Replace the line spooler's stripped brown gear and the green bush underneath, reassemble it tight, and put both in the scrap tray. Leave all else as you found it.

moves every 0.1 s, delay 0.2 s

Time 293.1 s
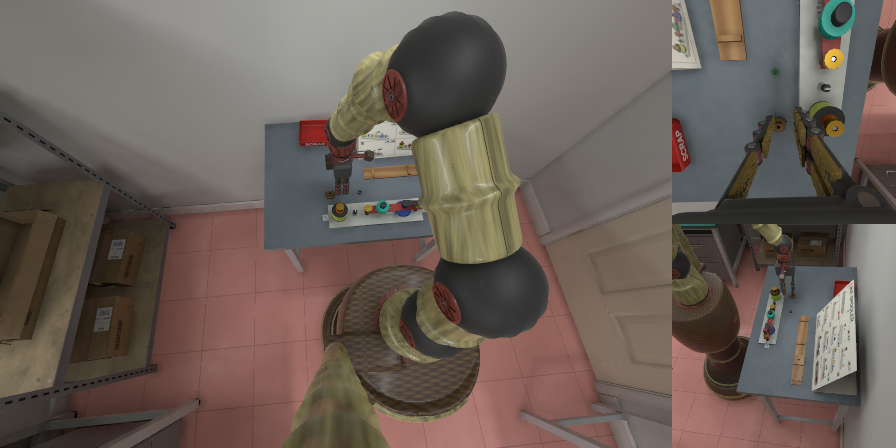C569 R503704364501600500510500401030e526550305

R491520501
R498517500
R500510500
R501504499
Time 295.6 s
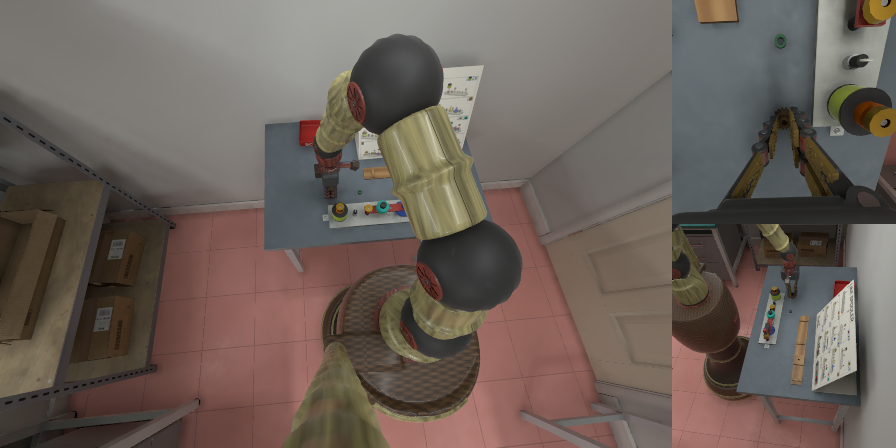C569 R495720366500600500510500401016e518561315

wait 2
R501492500
R500485502
R498479508
R495479515499501500500
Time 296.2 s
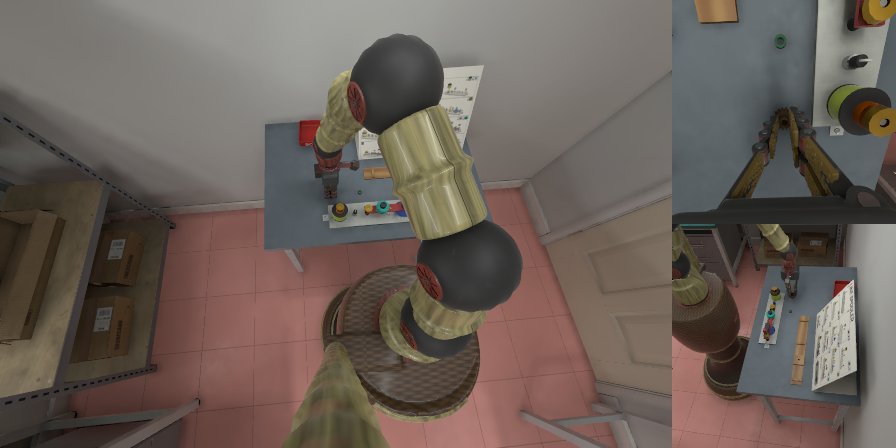C569 R496719366500600500510500401016e518560315

R492484526
R490492534500501500500
R487496541
R484495547501501500500
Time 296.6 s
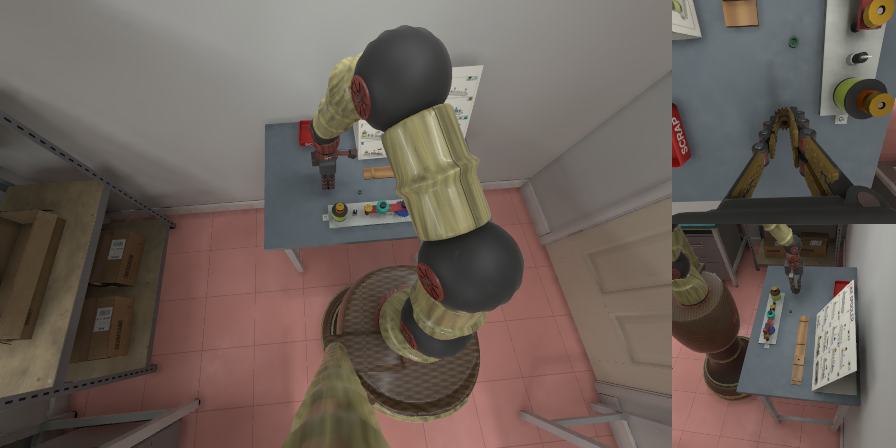C569 R493711373500600499509499400016e518559315

R483494550501502501500
R484494550501502501500
R484494550
R484494550501501500500
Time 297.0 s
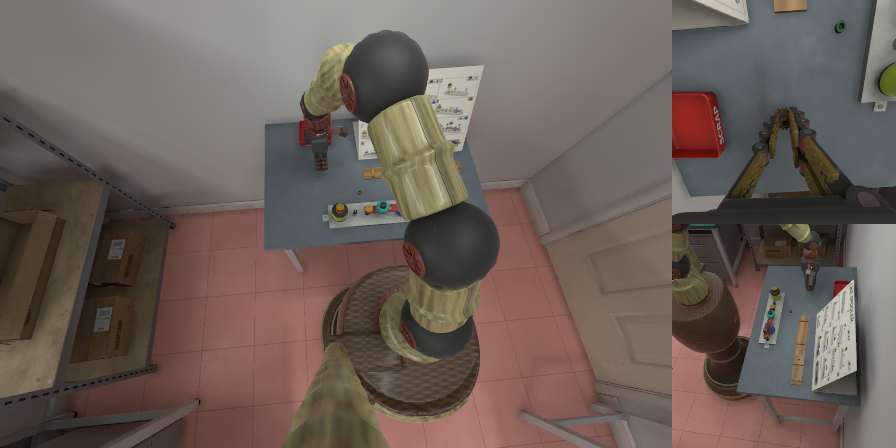C569 R487710393501600499507499400016e515566324

R485495548501502500500
R486495544
R488495538502501501500
R490496531
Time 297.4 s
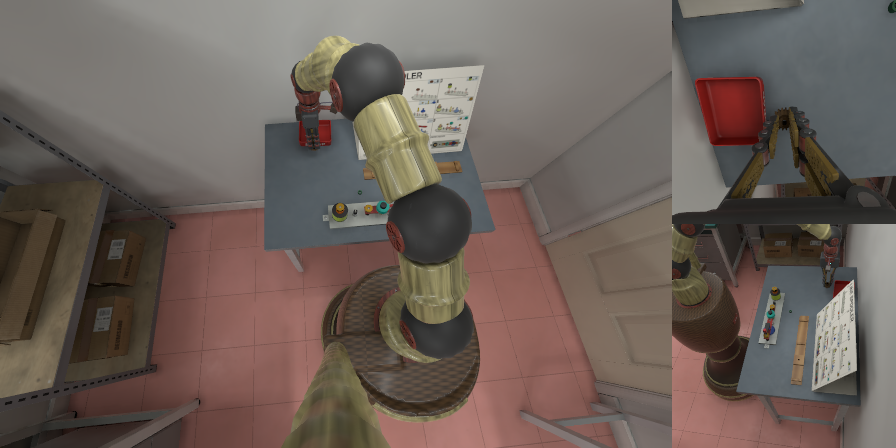C569 R480708414501600498505498400016e512578335

R492498525
R494501521
R497504513
R499505506
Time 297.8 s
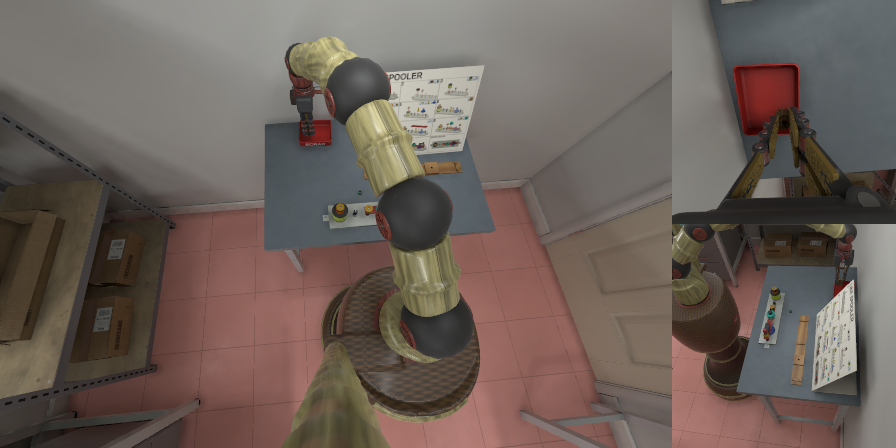C569 R475708429500600499504499400016e509589342

R500502502
hold
R501498498500501500500
R501498498
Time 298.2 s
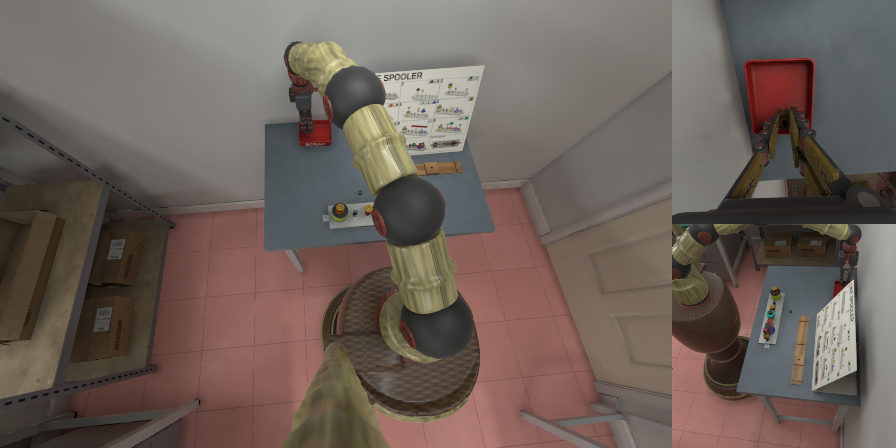C569 R474710433500600500504500400016e509594344

hold
hold
hold
hold
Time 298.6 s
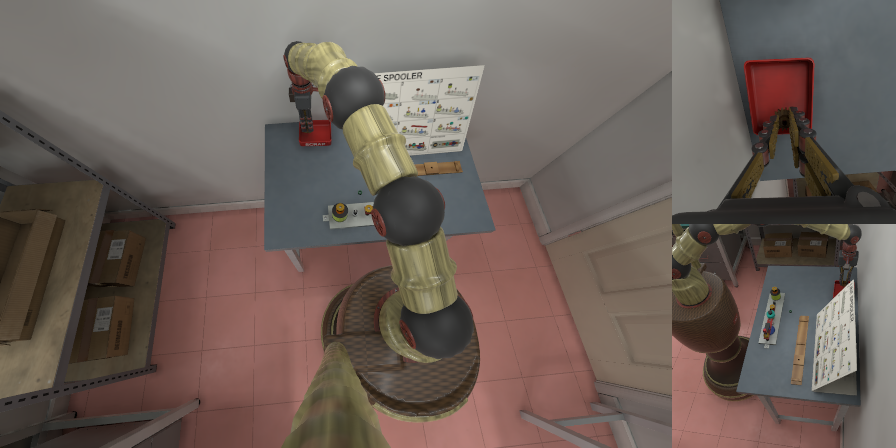C569 R473710433500600500503500400016e509594345

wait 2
R503502500
R504507502
R504513502
R503516500
R502513499
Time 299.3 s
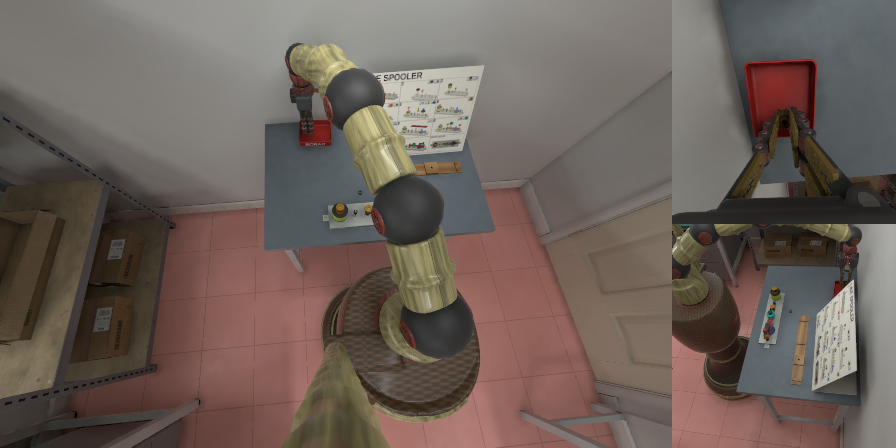C569 R474713434500600499503499400016e509596345

R501507499
hold
R501498499500500500510
R501497499500500500509
